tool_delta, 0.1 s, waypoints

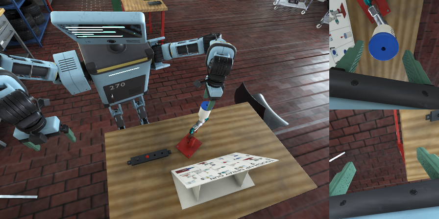R -383 538 263, -1 100 1, 96 0 29, 110. L 229 566 507, 0 100 -1, -3 1 100, 70. Base. Camera 907, 3 78 62, 100 -3 0

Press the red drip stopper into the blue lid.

R500500500500500499500 L550502490500500500500 B500500500
